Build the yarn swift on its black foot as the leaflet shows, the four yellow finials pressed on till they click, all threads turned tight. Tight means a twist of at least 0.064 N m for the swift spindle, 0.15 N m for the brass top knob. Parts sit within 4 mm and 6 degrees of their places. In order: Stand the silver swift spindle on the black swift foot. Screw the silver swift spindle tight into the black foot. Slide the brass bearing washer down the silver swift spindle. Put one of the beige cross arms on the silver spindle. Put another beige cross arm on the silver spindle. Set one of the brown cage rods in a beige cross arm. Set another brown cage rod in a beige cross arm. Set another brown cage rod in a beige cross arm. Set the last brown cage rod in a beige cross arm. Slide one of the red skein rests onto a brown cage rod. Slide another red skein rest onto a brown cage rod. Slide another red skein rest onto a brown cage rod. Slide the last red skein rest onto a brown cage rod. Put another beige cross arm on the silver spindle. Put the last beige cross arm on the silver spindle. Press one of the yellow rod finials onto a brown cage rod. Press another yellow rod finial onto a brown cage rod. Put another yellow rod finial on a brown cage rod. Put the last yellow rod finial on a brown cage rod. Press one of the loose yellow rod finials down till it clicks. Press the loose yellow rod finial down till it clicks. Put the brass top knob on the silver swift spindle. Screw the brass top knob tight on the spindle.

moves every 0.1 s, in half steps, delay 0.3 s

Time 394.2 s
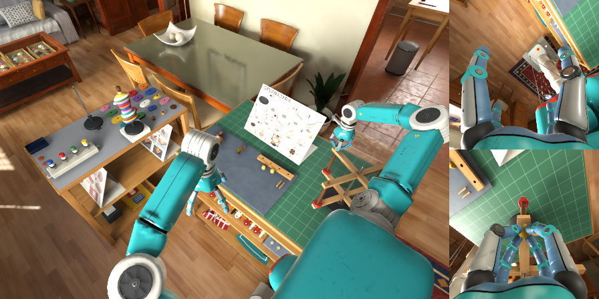C549 R630718439503600497588496454013t500487622i513500623m500513623r486500623e654631382 L488658343500600501567500575126t500573623i573500623m500427623r427500623e461626279

R502472499500500500500t500492501i509500500m500509500
R502452499497502499500r494500500
R502450499495502498500
R500460500495500498500t500499500
R503478501
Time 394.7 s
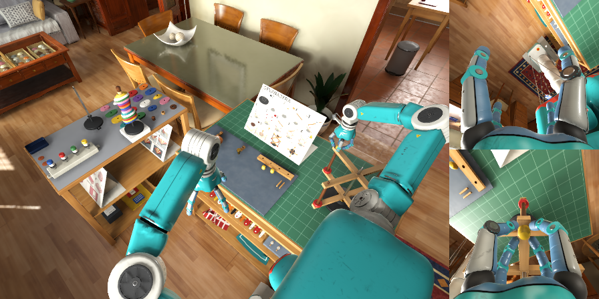C549 R631714439502600498589497454033t500476623i523500623m500523623r476500623e654628380 L488658343500600500567500575126t500573623i573500623m500427623r427500623e461626279

hold
R501500497
hold
hold
B505500500
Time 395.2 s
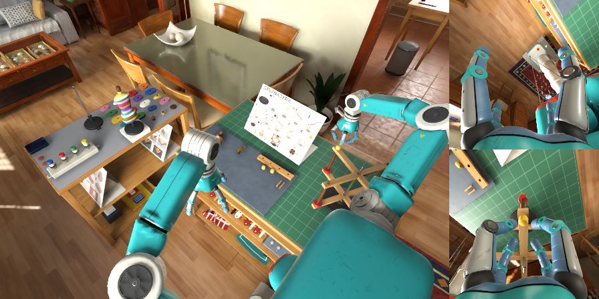C549 R631706439503600496589495454036t500475623i525500623m500525623r475500623e654627379 L488658343500600500567500575126t500573623i573500623m500427623r427500623e461626279

B514500499
B522500499
B530500498
B539500498
B546500497
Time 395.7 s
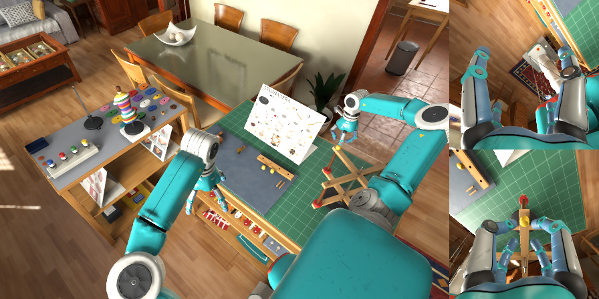C549 R629706440503600496589496454036t500475623i525500623m500525623r475500623e652627381 L486657344499600501567500575126t500573623i573500623m500427623r427500623e458626281

B553500496
B559499495
B563499494
B566499497
B569500499
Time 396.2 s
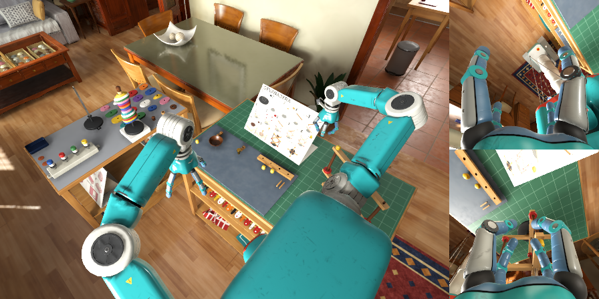C549 R610706458503600496588495454036t500475623i525500623m500525623r475500623e631627400 L466658362500600501567500574126t500573623i573500623m500427623r427500623e437626300

R538486465 B570500499
B568500498
B567500497
B564500497
B560499497
